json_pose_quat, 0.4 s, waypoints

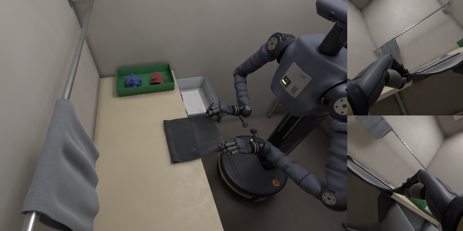R 442 -103 836, 87 -15 -47, 47 0 88, 0, tips 17 45 125, 23 56 127, 4 52 126, -13 47 122, -28 49 109. L 448 117 835, 87 -17 -47, -47 0 -88, 0, tips 16 -36 125, 22 -50 126, 5 -47 125, -12 -47 121, -27 -49 109. Base. Camera 779 529 1636, -13 -63 -76, -98 20 0
{"right": {"position": [0.442, -0.103, 0.836], "rotation": [0.410, 0.632, 0.578, 0.314], "gripper": 0.000, "thumb": [0.017, 0.045, 0.125], "index": [0.023, 0.056, 0.127], "middle": [0.004, 0.052, 0.126], "ring": [-0.013, 0.047, 0.122], "little": [-0.028, 0.049, 0.109]}, "left": {"position": [0.448, 0.117, 0.835], "rotation": [0.310, -0.575, 0.635, -0.412], "gripper": 0.000, "thumb": [0.016, -0.036, 0.125], "index": [0.022, -0.050, 0.126], "middle": [0.005, -0.047, 0.125], "ring": [-0.012, -0.047, 0.121], "little": [-0.027, -0.049, 0.109]}, "base": [0.000, 0.000, 0.000]}

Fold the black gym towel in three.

{"right": {"position": [0.452, -0.103, 0.870], "rotation": [0.373, 0.651, 0.602, 0.274], "thumb": [0.021, 0.084, 0.104], "index": [0.019, 0.031, 0.116], "middle": [0.004, 0.042, 0.120], "ring": [-0.013, 0.048, 0.122]}, "left": {"position": [0.457, 0.117, 0.868], "rotation": [0.268, -0.601, 0.653, -0.374], "thumb": [0.020, -0.074, 0.106], "index": [0.019, -0.028, 0.115], "middle": [0.005, -0.040, 0.120]}, "base": [-0.001, 0.000, 0.000]}
